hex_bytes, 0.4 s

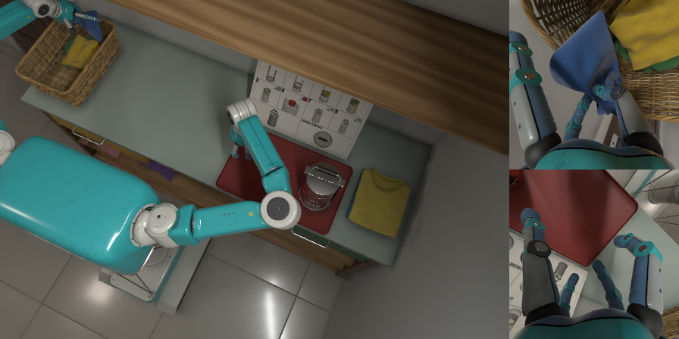R -37 1141 506, 0 100 0, -82 0 57, 79, tips 0 -87 116, 44 0 123, 0 5 122, -45 0 123. L -683 1173 1061, 22 83 50, -21 55 -81, 2, tips 0 6 122, 96 0 109, 0 -9 123, -88 0 116. Base. Camera 1330, 0 94 34, 100 0 0

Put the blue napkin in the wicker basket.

80080080080080080060B8007FE7F38008008008008008008008008007EF8678C583180A800FFF800800800800800800800800800800800800800800800
